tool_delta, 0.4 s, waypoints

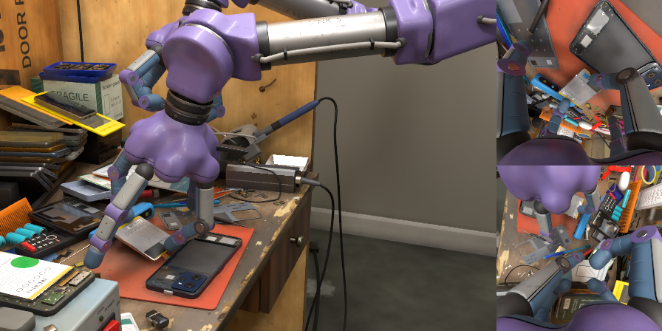R -129 266 887, -29 91 -31, -69 2 73, 14, tips 0 0 179, 35 0 132, 0 34 132, -34 0 132. L -136 368 751, -32 94 10, 83 33 -45, 60, tips 0 40 177, 116 0 177, 1 -40 178, -116 0 176. Camera 405, 0 34 94, 100 -1 0

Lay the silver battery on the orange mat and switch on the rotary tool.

R500500500500500536501t500500500i500500500m500500500r500500500 L500498503500500499485t500503500i521500488m499498500r478500488
